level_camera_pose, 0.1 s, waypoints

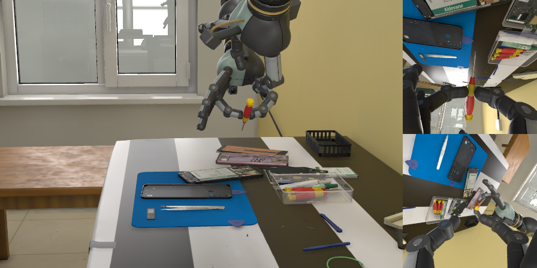R 76 111 915, -9 70 71, -53 -63 57, 29, tips 0 -24 145, 23 103 129, 0 23 146, -23 103 129. L 81 215 1074, 4 76 -65, 100 2 8, 6, tips 0 15 129, 23 -79 145, 0 -9 131, -23 -80 144. Base. Camera 1051, 0 22 97, 100 0 0
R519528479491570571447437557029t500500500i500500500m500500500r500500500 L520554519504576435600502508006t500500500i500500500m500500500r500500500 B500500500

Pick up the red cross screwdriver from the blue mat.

R521527490493566575475426563029t500500499 L520552522504571429600500505000t500494497m500510495 B500499500
